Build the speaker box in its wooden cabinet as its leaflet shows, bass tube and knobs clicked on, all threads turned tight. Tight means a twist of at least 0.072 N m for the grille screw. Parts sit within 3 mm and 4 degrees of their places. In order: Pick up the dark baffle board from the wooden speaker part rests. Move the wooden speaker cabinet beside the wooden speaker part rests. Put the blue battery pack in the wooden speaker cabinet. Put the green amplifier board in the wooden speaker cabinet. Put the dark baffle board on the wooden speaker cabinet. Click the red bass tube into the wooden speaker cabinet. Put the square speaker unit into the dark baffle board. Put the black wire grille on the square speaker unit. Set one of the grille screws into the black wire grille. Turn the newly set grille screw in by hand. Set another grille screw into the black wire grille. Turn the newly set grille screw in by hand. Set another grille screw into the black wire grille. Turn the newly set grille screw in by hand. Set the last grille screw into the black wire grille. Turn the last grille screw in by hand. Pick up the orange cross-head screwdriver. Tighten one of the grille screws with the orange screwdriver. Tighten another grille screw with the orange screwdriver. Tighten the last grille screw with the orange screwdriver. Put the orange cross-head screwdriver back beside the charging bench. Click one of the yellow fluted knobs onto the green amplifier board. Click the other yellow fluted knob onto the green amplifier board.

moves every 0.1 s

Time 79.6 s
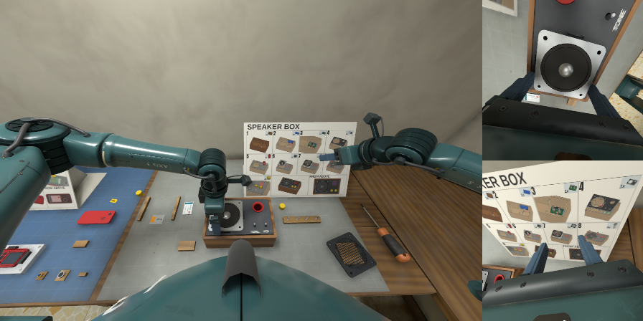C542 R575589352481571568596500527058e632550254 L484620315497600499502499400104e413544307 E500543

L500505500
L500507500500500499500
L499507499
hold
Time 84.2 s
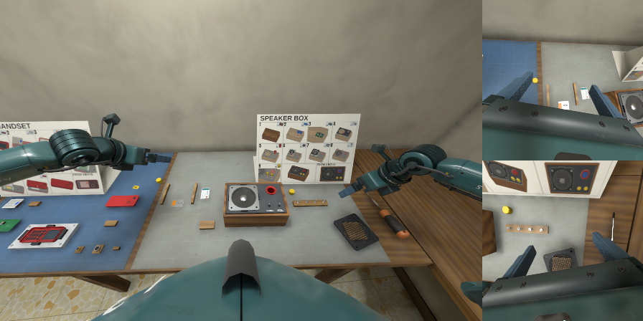C542 R600616335490595529595500531110e635549252 L428590353519571568597499474110e371542261 E500543

B458532500
B461530500
B467525500
B475519500
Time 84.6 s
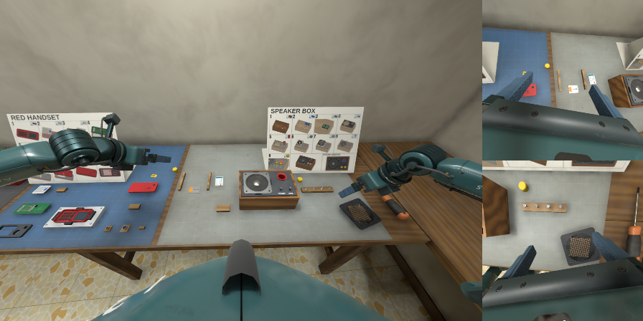C542 R601616335491595529595500531110e635549252 L428590353519571568597499474110e371542260 E500543

B484512500
hold
R501501501
hold
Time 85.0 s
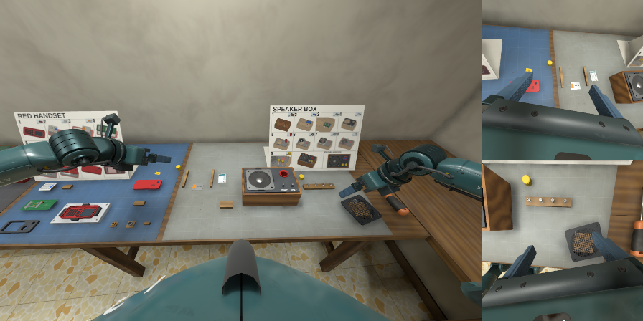C542 R600616335491595529595500531110e633549250 L428590353519571568597499474110e369542258 E500543

hold
hold
hold
hold
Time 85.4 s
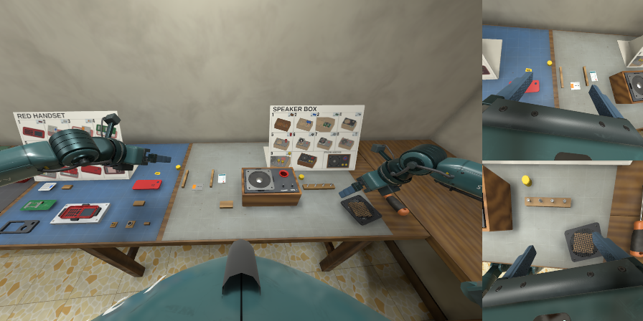C542 R601616335491595529595500530110e634549250 L428590353519571568597499474110e369542258 E500543

R512508493494499498500
R524517485488499496500
R532525480485499495500
R533528479485498495500
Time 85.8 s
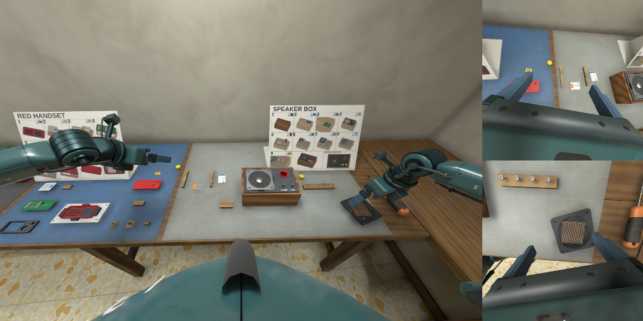C542 R611624329496599512595500532110e633550251 L428590353519571568597499474110e369542258 E500543

R527528482487499495500
R518525488490499496500
R509515494
R503504498498500499500
